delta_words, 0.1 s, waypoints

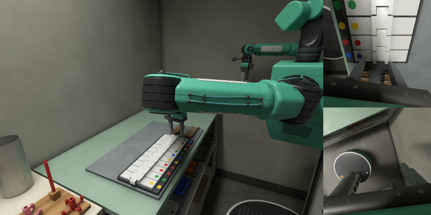R 591 198 1212, 0 100 0, 61 0 79, 110. L 65 397 813, 6 99 10, -79 -2 61, 54. Base. Camera 465, -1 30 95, 100 4 0

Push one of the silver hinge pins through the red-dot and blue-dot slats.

R right 0 L right 27 up 3 away 4 cw 23 tipleft 2 close 31 B500500500
